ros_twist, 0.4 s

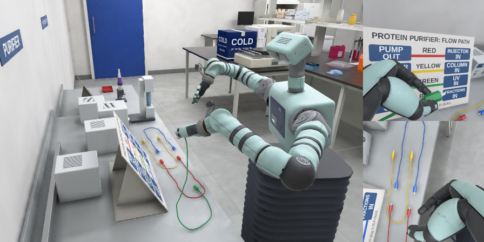R 449 -226 1116, 46 80 -39, 14 -50 -85, 12, tips 13 22 104, 13 56 105, 5 37 62. L 518 155 1110, 15 -80 -57, -95 -28 13, 3, tips 13 -27 104, 13 -49 105, 5 -38 54. Base. Camera 554 1143 1582, -3 -92 -39, -100 3 1

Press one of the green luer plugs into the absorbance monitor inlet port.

right_twist: {linear: {x: -0.002, y: 0.039, z: -0.061}, angular: {x: 0.03, y: 0.28, z: -0.37}}
right_gripper: {position: 0.016}
right_thumb: {thumb_x: 0.000, thumb_y: 0.000, thumb_z: 0.000}
right_index: {index_x: 0.000, index_y: 0.000, index_z: 0.000}
right_middle: {middle_x: 0.000, middle_y: 0.000, middle_z: 0.000}
left_twist: {linear: {x: -0.028, y: -0.020, z: 0.112}, angular: {x: -0.04, y: 0.00, z: -0.02}}
left_gripper: {position: 0.000}
left_thumb: {thumb_x: 0.000, thumb_y: 0.000, thumb_z: 0.000}
left_index: {index_x: 0.000, index_y: 0.000, index_z: 0.000}
left_middle: {middle_x: 0.000, middle_y: 0.000, middle_z: 0.000}
cmd_vel: {linear: {x: 0.000, y: 0.000}, angular: {z: 0.000}}
